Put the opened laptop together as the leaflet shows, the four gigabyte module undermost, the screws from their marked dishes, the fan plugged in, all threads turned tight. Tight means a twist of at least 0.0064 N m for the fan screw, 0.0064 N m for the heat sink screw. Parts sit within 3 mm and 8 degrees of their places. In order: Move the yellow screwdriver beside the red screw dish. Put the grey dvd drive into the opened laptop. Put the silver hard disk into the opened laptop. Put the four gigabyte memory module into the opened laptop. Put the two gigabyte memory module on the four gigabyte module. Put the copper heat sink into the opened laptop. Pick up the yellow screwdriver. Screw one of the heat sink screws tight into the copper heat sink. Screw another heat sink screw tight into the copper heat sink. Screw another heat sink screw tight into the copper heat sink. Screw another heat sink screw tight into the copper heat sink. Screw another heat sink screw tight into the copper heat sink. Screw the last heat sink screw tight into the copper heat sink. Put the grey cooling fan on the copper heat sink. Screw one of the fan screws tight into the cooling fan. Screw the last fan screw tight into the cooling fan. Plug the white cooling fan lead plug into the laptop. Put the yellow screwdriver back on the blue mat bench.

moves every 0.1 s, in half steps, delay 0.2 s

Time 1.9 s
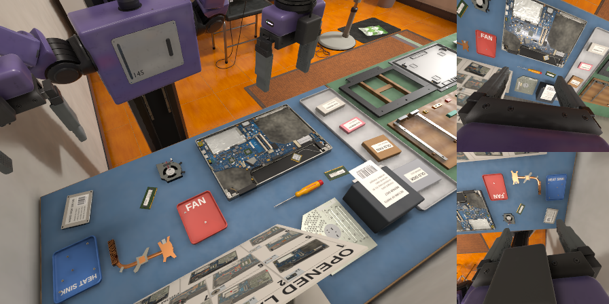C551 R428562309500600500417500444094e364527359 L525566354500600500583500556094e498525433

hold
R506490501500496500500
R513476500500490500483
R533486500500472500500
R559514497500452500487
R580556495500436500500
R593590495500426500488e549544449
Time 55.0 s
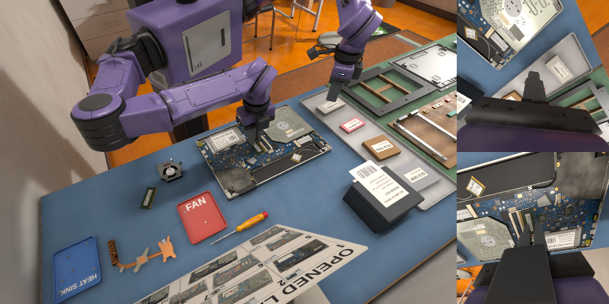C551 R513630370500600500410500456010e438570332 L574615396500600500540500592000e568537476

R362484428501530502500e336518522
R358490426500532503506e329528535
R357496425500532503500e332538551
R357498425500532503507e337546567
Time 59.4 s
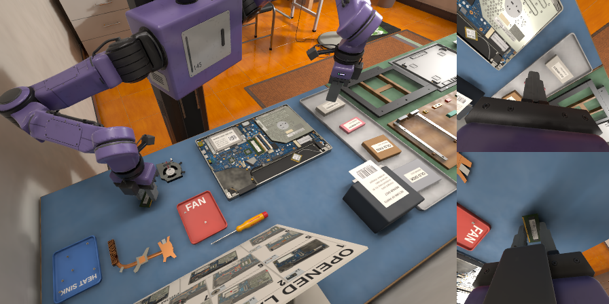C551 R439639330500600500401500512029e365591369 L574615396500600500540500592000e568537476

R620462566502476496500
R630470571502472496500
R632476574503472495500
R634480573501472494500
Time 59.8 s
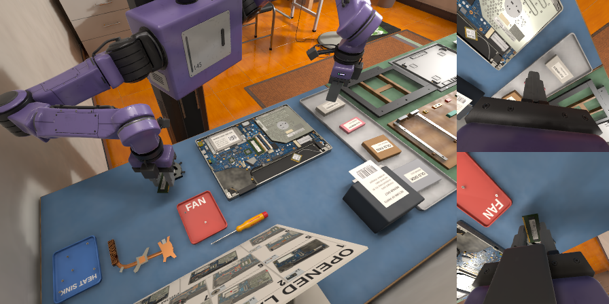C551 R454632338501600500400501502029e371587359 L574615396500600500540500592000e568537476

R635484574502472493500
R635488574501472494500
R636490576502470493500
R637492573501470494500e652454444
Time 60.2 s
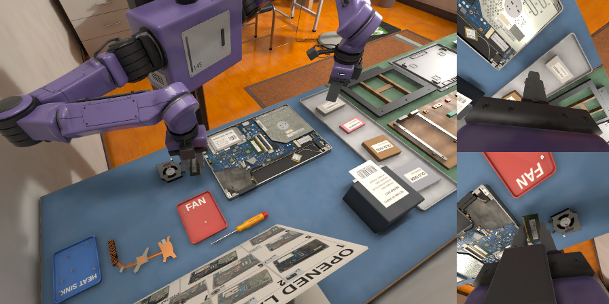C551 R474629349503600501401503487029e387579344 L574615396500600500540500592000e568537476

R638496575502470493500
R638500575502472493500
R637502573502472493500e654480483
R628508569501474494500
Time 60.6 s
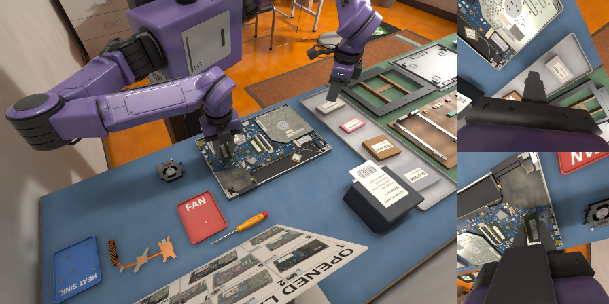C551 R495628360504600502404505471029e409571334 L574615396500600500540500592000e568537476

R616514564501476494500
R590522549501482494500
R562530533501488494500
R534534517499492496500e534522501
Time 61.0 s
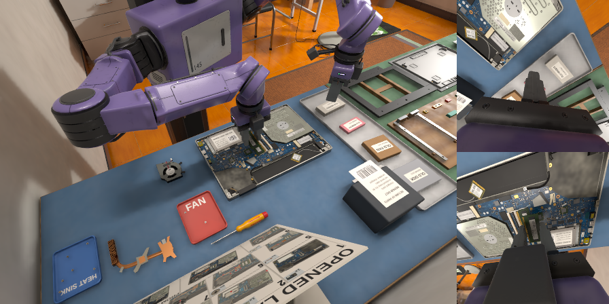C551 R514629370506600504409507458029e433568332 L574615396500600500540500592000e568537476

R515534506
R506524501
hold
hold
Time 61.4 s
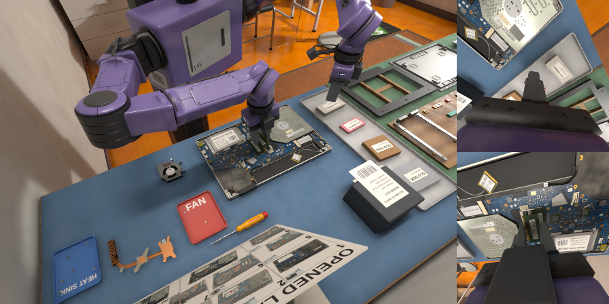C551 R520634373508600504411509454029e441570333 L574615396500600500540500592000e568537476

hold
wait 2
R500504500
R500508497
R499510498
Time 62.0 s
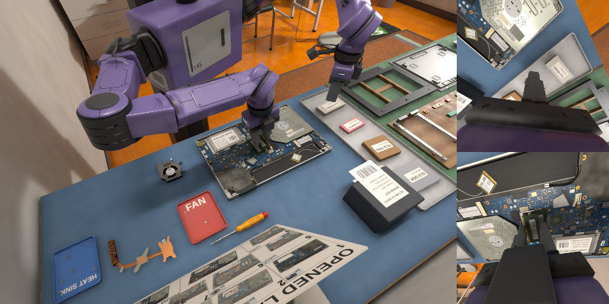C551 R520635373508600504411509454029e442571333 L574615396500600500540500592000e568537476

R499510498
R500510500
R500510500
R500510500
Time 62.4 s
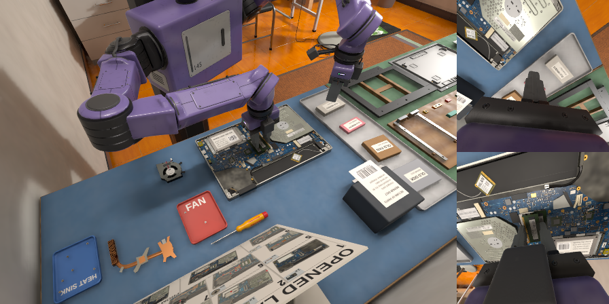C551 R520636373508600504411509454029e442571333 L574615396500600500540500592000e568537476

R500508500
R500498500
hold
hold
hold
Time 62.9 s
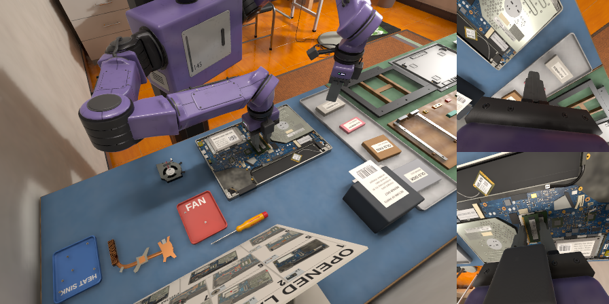C551 R520637373508600504411509454029e442572333 L574615396500600500540500592000e568537476

hold
hold
R499500498500500500510
R499500498500500500506
hold
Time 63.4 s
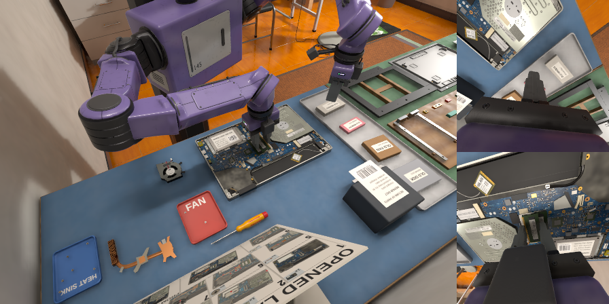C551 R520637373508600504411509454029e442571333 L574615396500600500540500592000e568537476

hold
hold
R500494500
R500490500
R500484500
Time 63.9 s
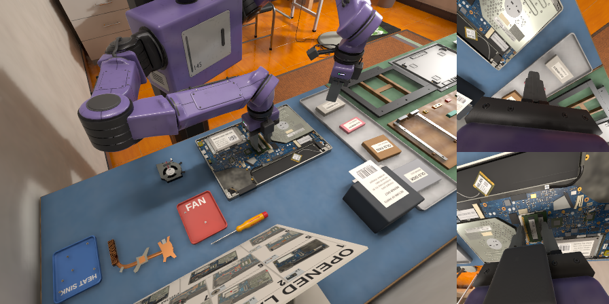C551 R520637373508600504411509454035e442571333 L574615396500600500540500592000e568537476

R500484503500500503465
R498488501496500511500
R498494501492500516500
R500500500491500515500
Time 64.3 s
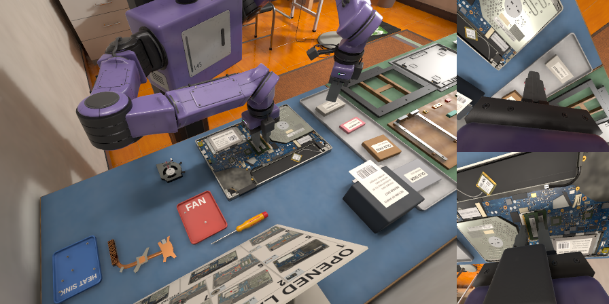C551 R520635373507600504411508454008e442570333 L574615396500600500540500592000e568537476

R500504500495500509500
R500508500
R499512498
R500514500
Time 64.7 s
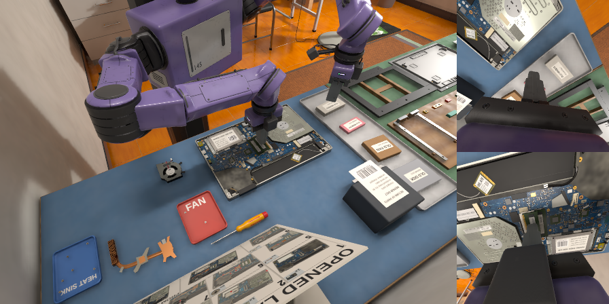C551 R520635373500600500411500454000e446568334 L574615396500600500540500592000e568537476

R500516500
R500518500e500516497
R500518500
R498522501
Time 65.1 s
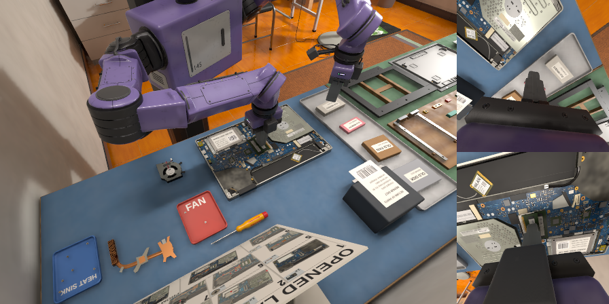C551 R520637373500600500411500454000e447568335 L574615396500600500540500592000e568537476

R500524500
hold
hold
hold
R500528500
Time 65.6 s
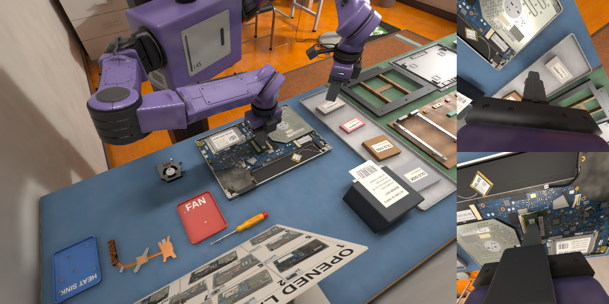C551 R520637373501600500411501454000e447569334 L574614396500600500540500592000e568537476

R500532500
hold
R500532500
hold
hold
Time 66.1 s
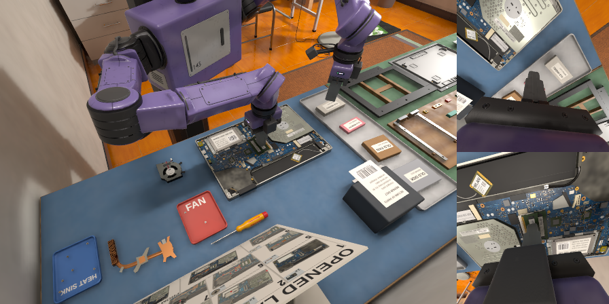C551 R520637373501600500411501454000e447569334 L574614396500600500540500592000e568537476

R500518500
R500506500
R500490500
R500474500e496488501
R500464500e497484502
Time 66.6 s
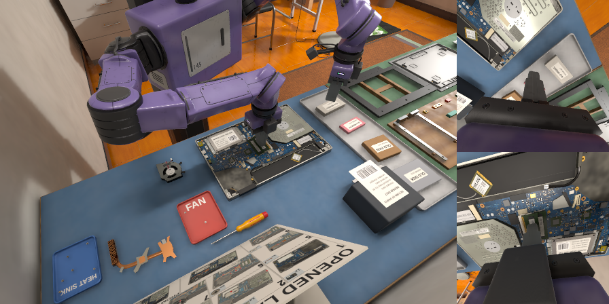C551 R520637373500600500411500454000e447569334 L574615396500600500540500592000e568537476

R498462501e497484502
R498474501e496488501
hold
hold
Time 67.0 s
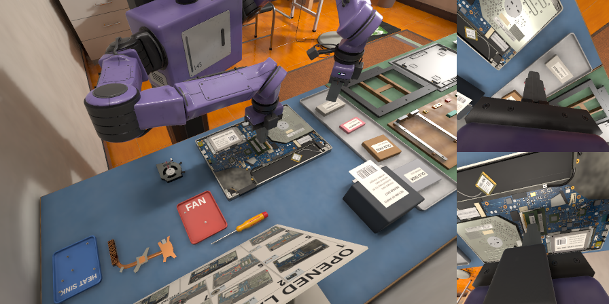C551 R520632373500600500411500454000e446567335 L574614396500600500540500592000e568537476

R500498500
hold
hold
hold
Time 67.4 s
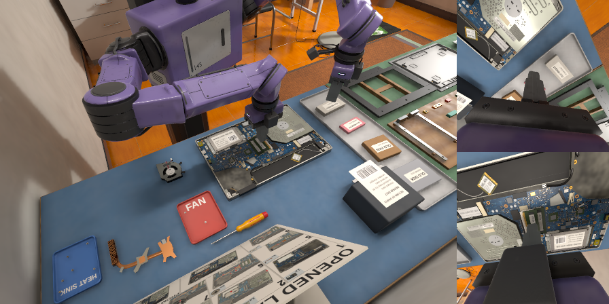C551 R520631373500600500411500454000e446566335 L574615396500600500540500592000e568537476

B500500494
B500500483
B500500468
L498500497 B500500455
B500500444
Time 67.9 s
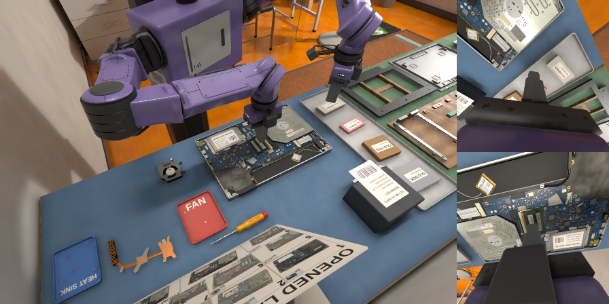C551 R519631372500600500410500456000e444566335 L573615394500600500542500591000e568537474

R497500500 L498500497 B500500436
R497500500 B500500428
L497500500 B500500423
B500500419
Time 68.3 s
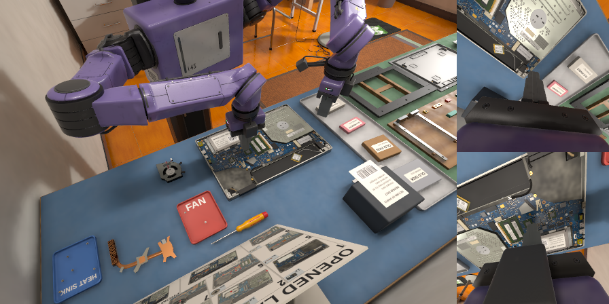C551 R505631364500600500405500469000e425566338 L562615377500600500555500584000e569537458

B500500418
B500500419
B500500422
B500500428
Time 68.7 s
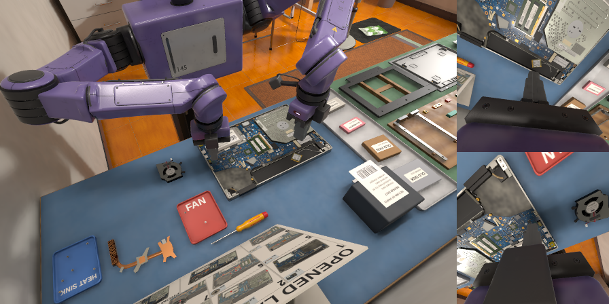C551 R482631356500600500400500492000e398566349 L540615356500600500572500569000e566537433

B500500435
B501500445
B501500456
L503500500 B500500469
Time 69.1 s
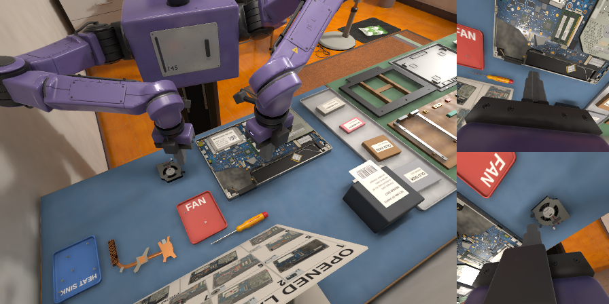C551 R459631353500600500401500512000e377566364 L516615341500600500585500553000e557537411

R503500500 B500500481
L504498502
L504500502
hold
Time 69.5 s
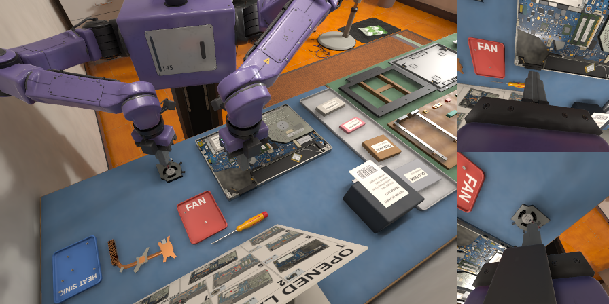C551 R448631353500600500402500522000e367566372 L504615336500600500590500544000e552537401

R502500499
hold
hold
hold
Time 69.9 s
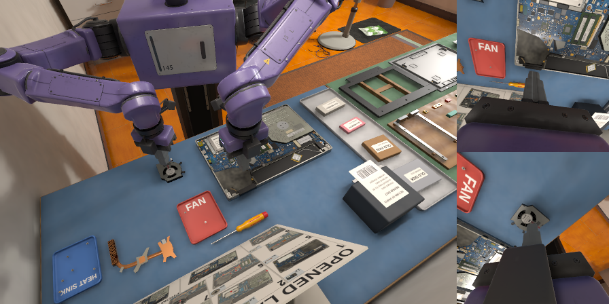C551 R449631353500600500403500522000e367566372 L505615336500600500590500544000e552537401

R498488491500484500500
R492478481500466500510
R486472466500440500507e491510502
R481472454500418500500e490520500
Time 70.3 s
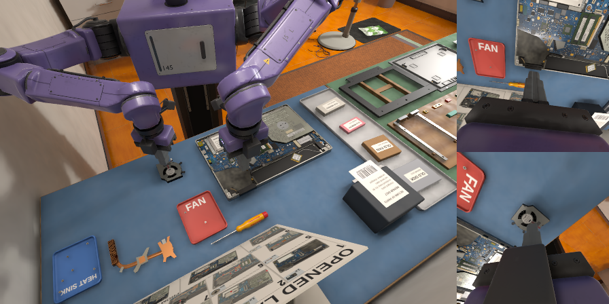C551 R449631353500600500402500519000e368566372 L505615336500600500590500544000e552537401

R478478446500402500505e493530498
R477482439500394500507e495534497
R476486437500390500500e499534496
R475490436500390500503e499536496
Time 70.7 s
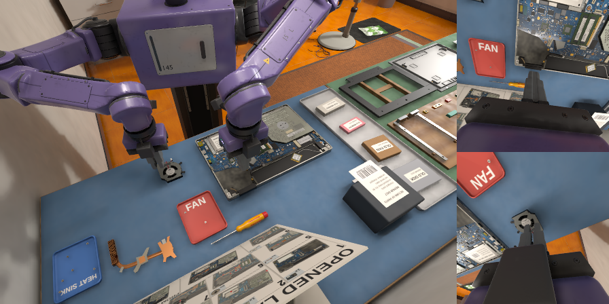C551 R446627346500600500403500478011e366568372 L505615336500600500590500544000e552537401

R475492436500388500500e505534493
R475494436498388501503e503536495
R476496437498388501500e509536493
R476496437498388501503e508540494
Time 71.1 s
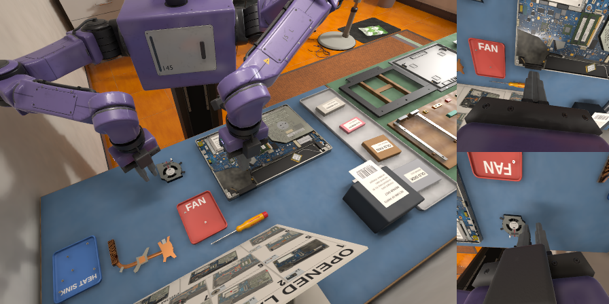C551 R442625336500600501431501427017e366574371 L505615336500600500590500544000e552537401

R476498437500388500500
R475498436500388500503
R476500437500388500500e519536492
R476500437499388498503e519536492
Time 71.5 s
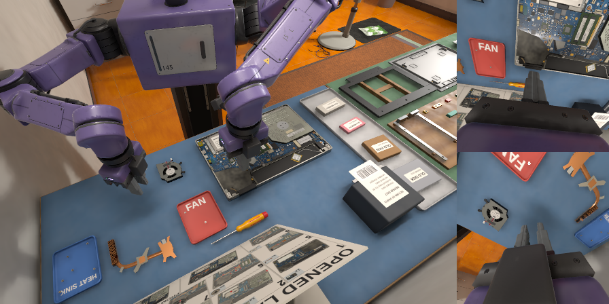C551 R439624326500600500484500401023e368579370 L505615336500600500590500544000e552537401

R476502437499388498500e524538491
R475504436499388498503e528536491
R475504436498388501500e531532491
R476504437498388501500e534530491
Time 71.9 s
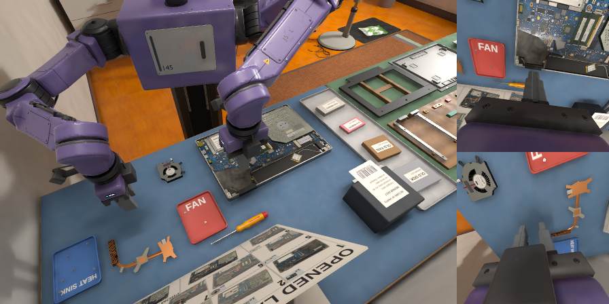C551 R435624317500600500542500409029e371585369 L505615336500600500590500544000e552537401

R476506437498388501500e537528492
R476506437498388501503e541526491
R476508437500386500500e542518492
R476512437499388498500e540504489
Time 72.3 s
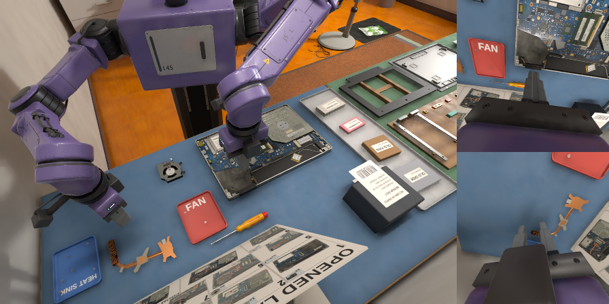C551 R431625307500600501585500448032e376589368 L505615336500600500590500544000e552537401

R476514437499388498500e543500489
R477516439497392500500
R481522446497406500500
R484528457498424501500
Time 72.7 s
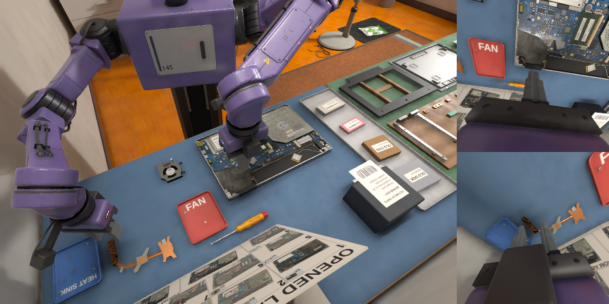C551 R427627297500600501600500505032e382591366 L505615336500600500590500544000e552537401

R491534472498450501500
R495536484
R499528493497488500500
hold
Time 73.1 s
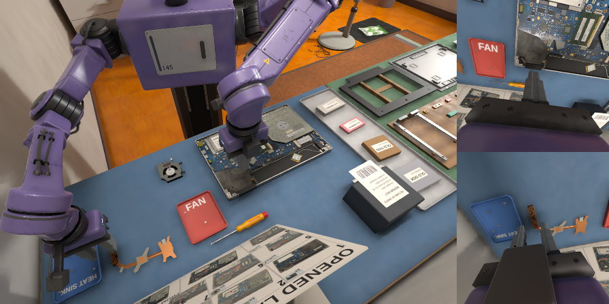C551 R425631291500600501591500543032e388591365 L505615336500600500590500544000e552537401

hold
hold
R500500500500500500500
hold
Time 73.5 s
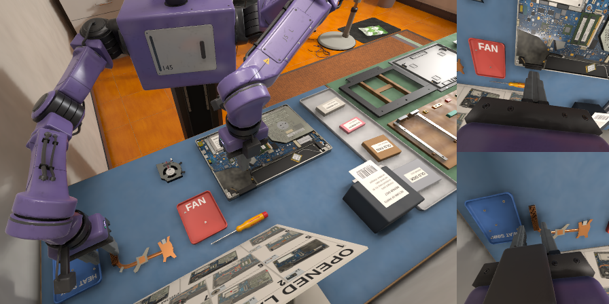C551 R425634290500600500589500545032e389592365 L505615336500600500590500544000e552537401

hold
R502508506
R505518509
R506528511
R505532509
R503530508
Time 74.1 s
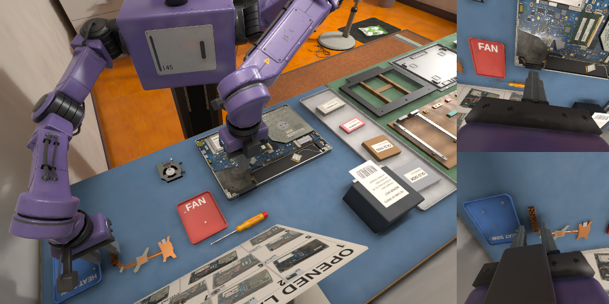C551 R425636291500600500589500545032e388593365 L505615336500600500590500544000e552537401

R501528504
hold
R500510500
hold
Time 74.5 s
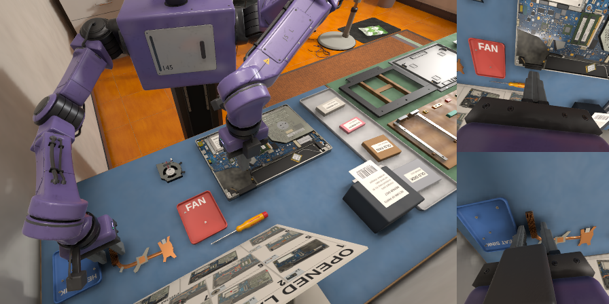C551 R426640292500600500589500545032e387595366 L505615336500600500590500544000e552537401

hold
hold
R500500500500498500495
hold
R500498500500500500495
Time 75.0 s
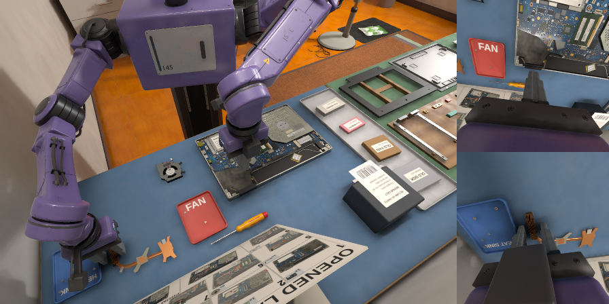C551 R426641292500600500589500545032e387596366 L505615336500600500590500544000e552537401

hold
R500498500500500500495
hold
R500500500500500500495
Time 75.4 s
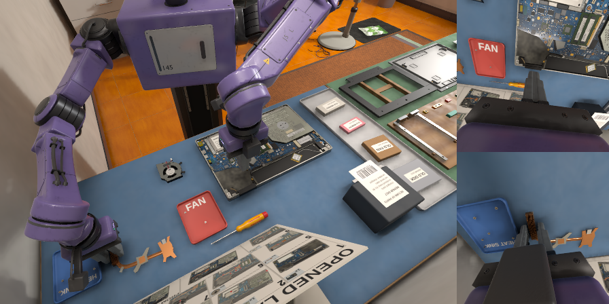C551 R426641292500600500589500546021e387596366 L505615336500600500590500544000e552537401

hold
R500500500500500500496
hold
R500498500 L500498500
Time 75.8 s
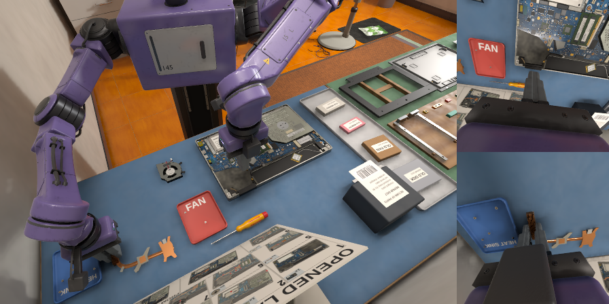C551 R426641292500600500589500546013e387596366 L505615336500600500590500544000e552537401

R500482500 L498492501498500504500
R504462505500502497500 L495484504496500508510
R513440523509514485500 L491478507491498515506
R526426546519528472500 L486474511487498523500
R540422570532542457500 L483472514482496532506
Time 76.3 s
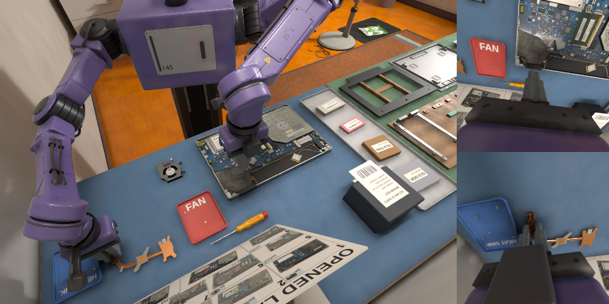C551 R426639292500600500589500546012e387595366 L504614336499600499590501544010e553537402

R551422587545552447500 L478472517480496539509
R558428599557558443500e440504517 L474472518476494544500e580528554
R559430604564558442500e438514521 L472472519474494548503
R560434605571556444500e437522527 L470472521474496551500
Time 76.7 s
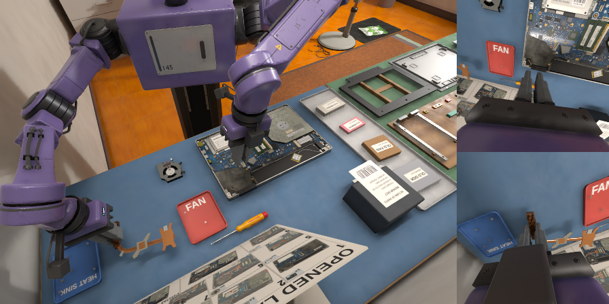C551 R431628300519598510594479528012e381592366 L502610338485598491588518545011e560537407

R559432604575554446500e438532531 L470472521474496551504
R557434605580548450500 L469474519474496551500
R556434604585544453500 L469474519476496550503
R555434602589538455500 L469474519475496553500
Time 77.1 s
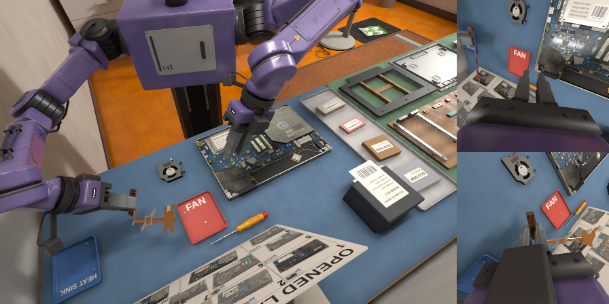C551 R440618316552580530585449488012e371594370 L498606341461589478578545543018e573543416

R554434600593534457500 L469474519475496553503
R551434600595526459500e446530545 L468476518475496553500
R550434598597520459500e450532547 L468478518476496550500
R545436597599514460500 L467480516479498547500
